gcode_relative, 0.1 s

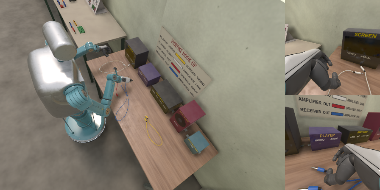R 525 -36 58, 38 42 -83, 74 -67 0, 16, tips 17 24 106, 18 67 107, 6 43 74. L 493 278 116, 46 -45 -77, -70 -71 0, 15, tips 17 -26 106, 17 -68 108, 6 -44 74. Base. Camera 109 -737 1196, 35 37 -86, 85 -51 13

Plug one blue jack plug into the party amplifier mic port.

T1 G91 G1 X1.3 Y1.5 Z-1.5 A0.0 B0.0 C0.5 S17.1
T1 M100 (thumb) 0.1 2.2 -0.5
T1 M100 (index) 0.2 -1.4 -0.9
T2 G91 G1 X0.0 Y0.0 Z0.0 A0.0 B0.0 C0.0 S15.4
